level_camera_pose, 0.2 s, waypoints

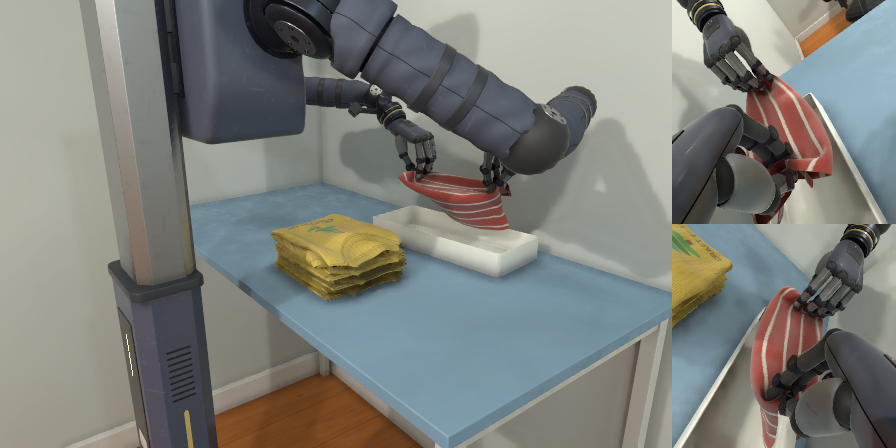R 324 264 1053, -12 98 15, -66 -19 73, 0, tips 10 48 120, 23 50 125, 4 59 127, -13 49 122, -28 50 109. L 183 265 1209, 13 98 -14, -66 19 73, 0, tips 17 -47 121, 22 -59 126, 5 -56 125, -13 -51 122, -28 -54 110. Base. Camera 442, -1 30 95, 100 2 0
R581566513488598515434481573000t500500500i500500500m500500500r500500500l500500500 L546566552513598486434519573000t500500500i500500500m500500500r500500500l500500500 B500500500

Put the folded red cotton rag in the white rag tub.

R581567517488598515434481573000t509520490i496487494m501487494 L545567556513598486434519573000t502480490i498518493m500507496r500499500
